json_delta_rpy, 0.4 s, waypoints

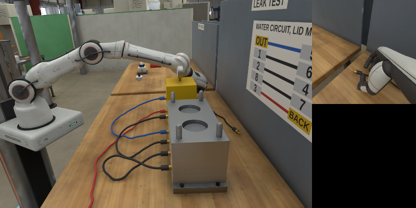R 654 616 30, -34 34 -88, 71 70 0, 14, tips 24 41 155, 25 92 157, 9 62 105, -14 57 93, -30 55 85. Base. Camera 1044 -530 464, -45 81 -38, 88 47 -6

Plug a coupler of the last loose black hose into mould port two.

{"arm": {"position": {"x": -7.3, "y": 19.5, "z": -27.4}, "rotation": {"roll": 0.4, "pitch": 0.1, "yaw": -2.6}, "thumb": {"thumb_x": 0.1, "thumb_y": -0.4, "thumb_z": 0.0}, "index": {"index_x": 0.0, "index_y": -0.1, "index_z": -0.1}, "middle": {"middle_x": 0.0, "middle_y": 0.1, "middle_z": 0.2}, "ring": {"ring_x": -0.1, "ring_y": 0.3, "ring_z": -0.4}, "little": {"little_x": 0.4, "little_y": 0.4, "little_z": -0.3}}}
